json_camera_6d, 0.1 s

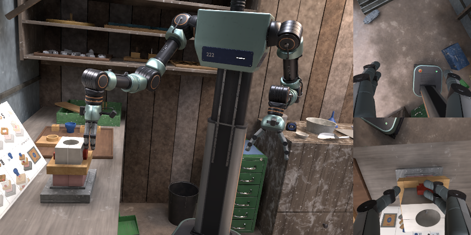R -316 92 1087, -14 96 25, 15 27 -95, 48, tips 0 -33 146, 12 32 147, -12 32 146. L 358 136 1165, -21 98 -2, -91 -19 36, 126, tips 0 75 145, 12 -74 147, -12 -74 147. Base. Camera 1377, 10 -96 -26
{"right": {"position": [-0.316, 0.092, 1.087], "rotation": [0.980, 0.094, 0.176, 0.145, 0.268, -0.952], "gripper": 0.048, "thumb": [0.000, -0.033, 0.146], "index": [0.012, 0.032, 0.147], "middle": [-0.012, 0.032, 0.146]}, "left": {"position": [0.358, 0.136, 1.165], "rotation": [-0.348, -0.092, -0.933, -0.914, -0.189, 0.359], "gripper": 0.126, "thumb": [0.000, 0.075, 0.145], "index": [0.012, -0.074, 0.147], "middle": [-0.012, -0.074, 0.147]}, "base": [0.000, 0.000, 0.000]}

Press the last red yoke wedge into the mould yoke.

{"right": {"position": [-0.316, 0.099, 1.090], "rotation": [0.979, 0.099, 0.177, 0.144, 0.276, -0.950], "gripper": 0.048, "thumb": [0.000, -0.033, 0.146], "index": [0.012, 0.032, 0.147], "middle": [-0.012, 0.032, 0.146]}, "left": {"position": [0.358, 0.137, 1.165], "rotation": [-0.348, -0.092, -0.933, -0.914, -0.188, 0.359], "gripper": 0.126, "thumb": [0.000, 0.075, 0.145], "index": [0.012, -0.074, 0.147], "middle": [-0.012, -0.074, 0.147]}, "base": [0.000, 0.000, 0.000]}
